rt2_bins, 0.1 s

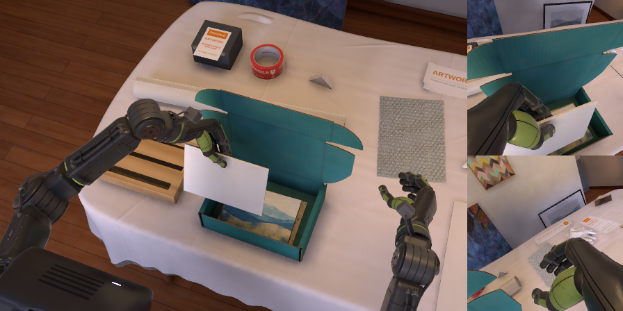R 601 -338 257, 57 67 -47, 76 -65 1, 34, tips 15 22 124, 21 71 125, 4 72 125, -12 73 122, -28 74 109. L 548 27 245, -24 -57 -79, -97 8 24, 0, tips 15 -37 124, 21 -52 126, 4 -51 125, -13 -49 122, -28 -49 109. Base. Camera -55 -309 1353, 47 24 -85, 36 -93 -7

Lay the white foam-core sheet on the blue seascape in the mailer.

0 128 128 128 128 128 128 163 128 128 128 128 128 128 128 128 128 128 128 128 128 128 128 128 112 124 128 133 128 254 128 128 128 128 128 128 128 128 128 128 128 128 128 128 128 128 128 128
